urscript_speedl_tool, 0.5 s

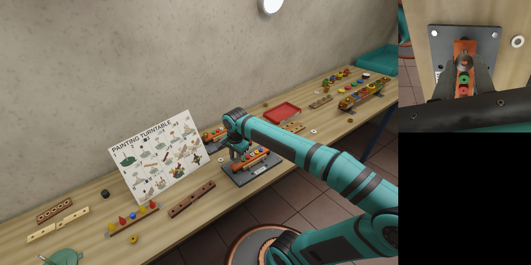R 91 721 662, 0 100 0, -72 0 70, 24. Base. Camera 840, -7 64 77, 99 11 0

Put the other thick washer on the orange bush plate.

speedl(in_tool([-0.003, 0.001, 0.010, 0.00, 0.00, 0.00]), a=5)
rq_move(255)
set_base([0.000, 0.000, 0.000])
